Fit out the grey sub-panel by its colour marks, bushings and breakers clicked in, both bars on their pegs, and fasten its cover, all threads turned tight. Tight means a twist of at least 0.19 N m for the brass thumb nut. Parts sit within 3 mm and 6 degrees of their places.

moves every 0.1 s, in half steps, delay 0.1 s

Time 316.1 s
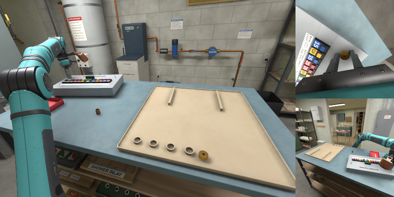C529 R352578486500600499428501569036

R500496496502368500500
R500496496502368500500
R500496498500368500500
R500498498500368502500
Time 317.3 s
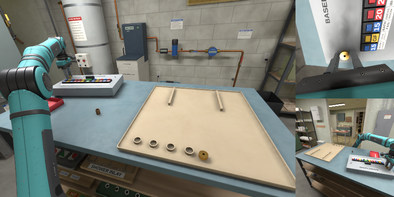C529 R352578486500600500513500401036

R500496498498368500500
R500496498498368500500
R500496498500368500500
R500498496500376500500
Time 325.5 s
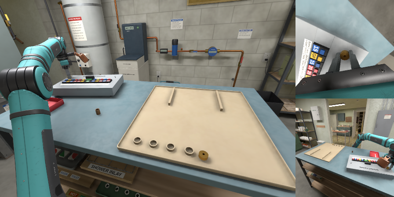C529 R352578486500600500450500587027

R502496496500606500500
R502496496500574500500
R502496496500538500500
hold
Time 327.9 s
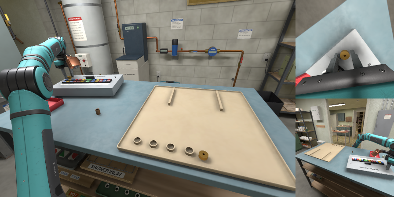C529 R352578486500600500549500587036

R500498498500374500500
R500498496502374500500
R502496496502374500500
R502496496502374500500
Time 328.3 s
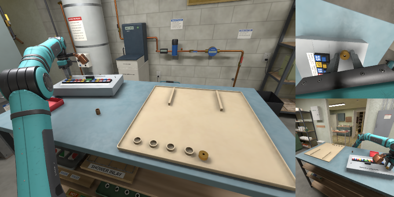C529 R352578486500600499473501596036

R502496498500374500500
R500496498500374500500
R500496498500374502500
R500496496500374502500
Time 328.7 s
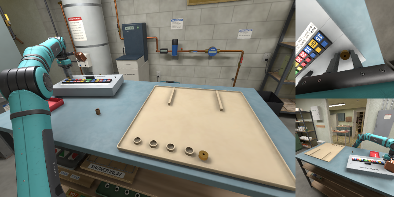C529 R353578486501600499413501549036

R502496496500374502500
R500496498502374500500
R500498498502374502500
R500496498500398502500
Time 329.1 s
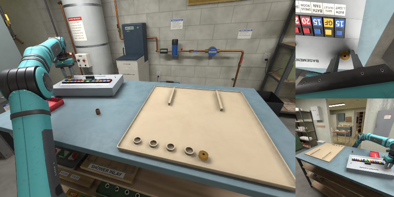C529 R353578486500600500404500473036

R502496496500440500500
R500496498500478500500
hold
R500496498500500500464
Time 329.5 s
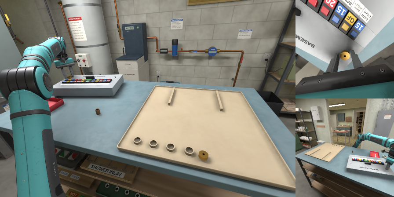C529 R352578486500600500426500433036

hold
hold
hold
R502498496500522500500
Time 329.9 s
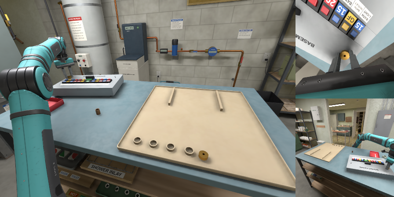C529 R352578486500600500426500433027

R502498496500560500500
R502498496500592500500
R502498496500608500500
R500496496500592500500
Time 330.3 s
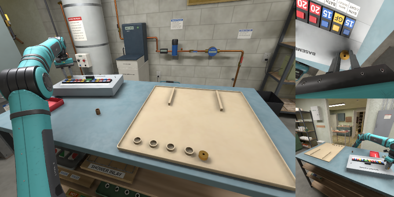C529 R352578486500600500407500464027

R500496496500556500500
hold
hold
hold
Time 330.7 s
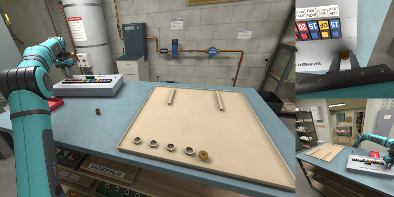C529 R352578486500600500400500497027

R502496496500540500500
R502496496500578500500
R502496496500608500500
R502496496500606500500
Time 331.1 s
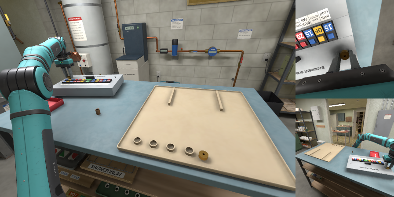C529 R352578486500600500403500525027

R502496496500574500500
R500496496500536500500
R500496496500510500500
hold
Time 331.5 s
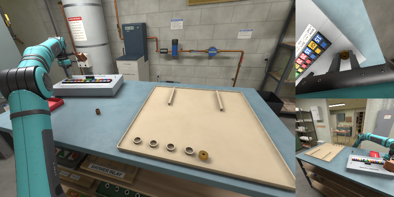C529 R352578486500600500421500561027

hold
R502496496500538500500
R502496496500578500500
R502496496500608500500
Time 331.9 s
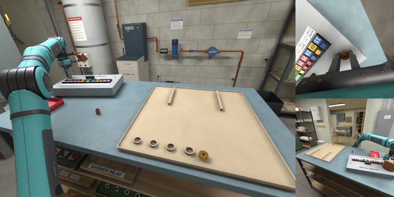C529 R352578486500600500429500570027

R502496496500606500500
R500496496500574500500
hold
R500496496500510500500
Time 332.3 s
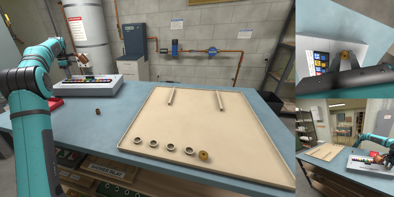C529 R352578486500600500478500597027

hold
hold
R502496496500540500500
R502496496500578500500
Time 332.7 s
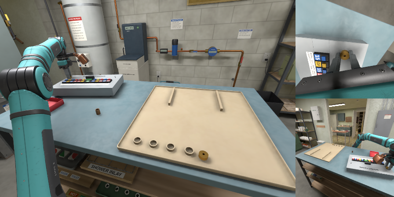C529 R352578486500600500480500598027

R502496496500608500500
R502496496500606500500
R500496496500576500500
hold
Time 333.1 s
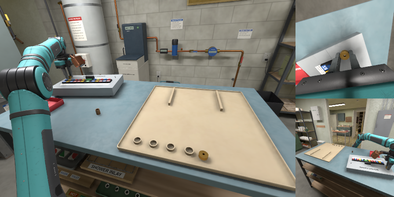C529 R352578486500600500538500593027

hold
R502496498500508500500
hold
hold
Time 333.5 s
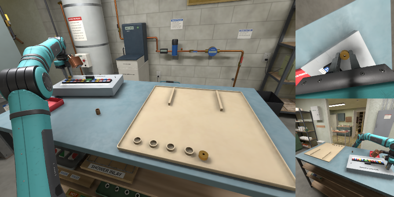C529 R352578486500600500545500589027

R502496498500506500510
R500496498500504500500
hold
hold
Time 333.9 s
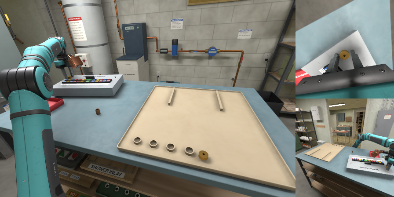C529 R353578486500600500547500588037

R500494496
R502474496
R504450494
R519434482
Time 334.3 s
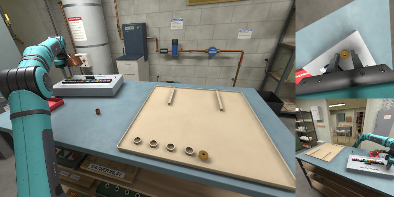C529 R352576486500600500547500588037

R537432463500498500500
R565448439500492500500
R584464419500486500500
R597482408500480500500
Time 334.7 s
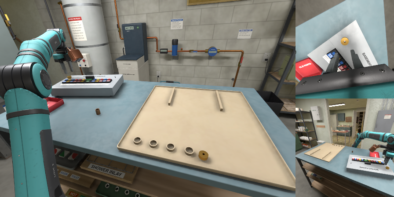C529 R360566479500600500545500589037

R601490406500474500500
R601496404500468500500
R601496406500462498500
R599496406500458498500
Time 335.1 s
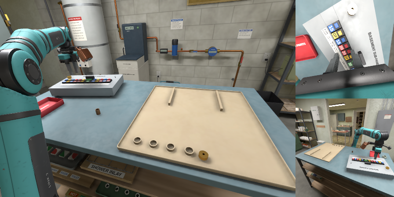C529 R378565463499600500529500596037

R601496406500456498500
R601496404500454500500
R601496404500454500500
R601496406502454500500
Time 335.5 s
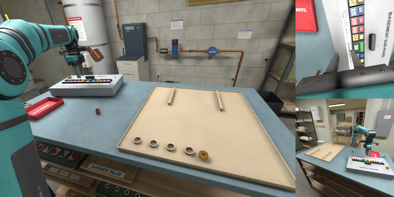C529 R396565446499600500502500600037

R599496406502454498500
R601496406500454498500
R601496406500454498500
R601498406500456500500
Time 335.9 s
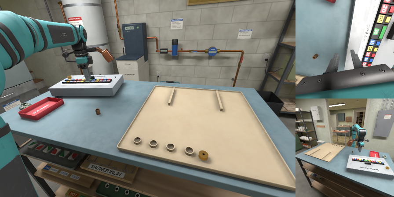C529 R414565430500600500473500596037

R601498406500454500500
R599496404500454498500
R599496406500454498500
R599496406500454498500
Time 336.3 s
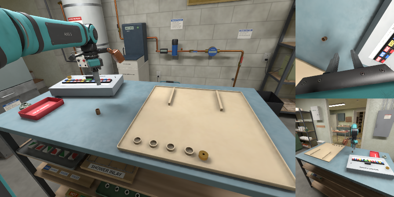C529 R432565414499600500447500585037

R601496406500454500500
R601498406500454498500
R601498404500454498500
R601500404500454498500
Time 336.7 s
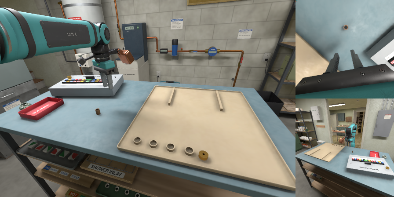C529 R450565397499600500425500566037

R601502406500454500500
R601504408500454500500
R599504408500454498500
R599506406500454498500
